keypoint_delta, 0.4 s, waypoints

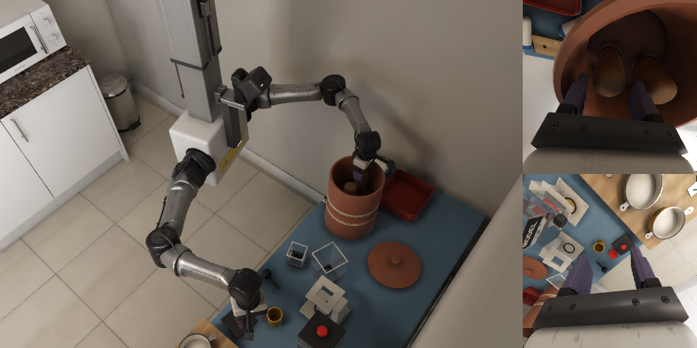R -92 1313 498, 3 99 -14, -97 0 -23, 58. L 333 1419 1124, 0 100 0, -61 1 -79, 61. Base. Camera 2432, -4 78 62, 100 5 0

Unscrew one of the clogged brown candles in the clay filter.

R500500501501500496501500496 L500528500500500500500500500 B500500500
